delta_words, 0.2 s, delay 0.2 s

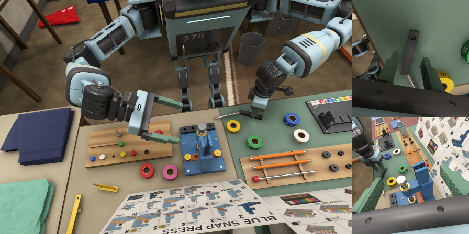R -40 440 261, 91 41 -9, -10 1 -99, 100. L 272 684 446, 1 100 0, -40 1 -92, 40. Base. Camera 734, -8 84 53, 100 9 0

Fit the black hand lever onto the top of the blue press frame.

R tipaway 0 L down 10 tipaway 0 B500500500
